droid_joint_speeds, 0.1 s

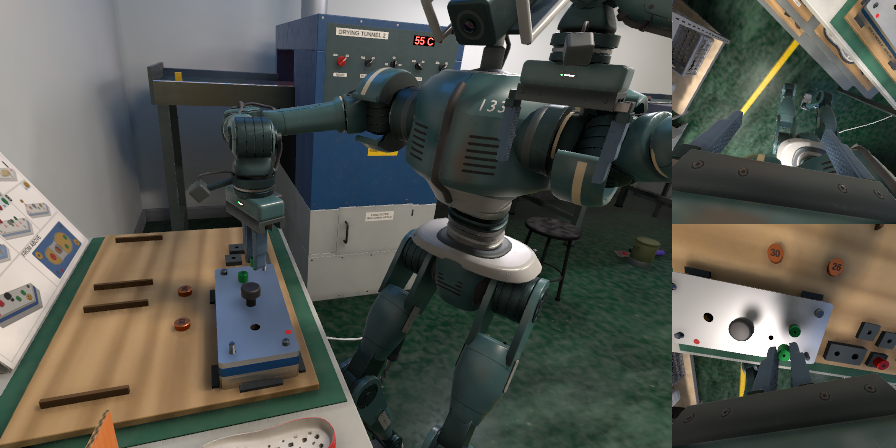R joints 77 41 -76 106 -98 98 -113, 441 -158 113, 0 0 -100, -6 -100 0, 17. L joints 122 56 -69 136 -41 107 -89, 215 193 334, 0 0 -100, 0 -100 0, 110. Torso joints 384. Base. Camera 772 347 444, -66 -63 -40, -71 70 6

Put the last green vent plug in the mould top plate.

[-0.05, -0.16, -0.07, -0.11, -0.12, -0.10, -0.03, 1.00, 0.00, 0.01, 0.00, 0.00, 0.00, 0.00, 0.00, 0.00, 0.000, 0.000, 0.000, 0.00]
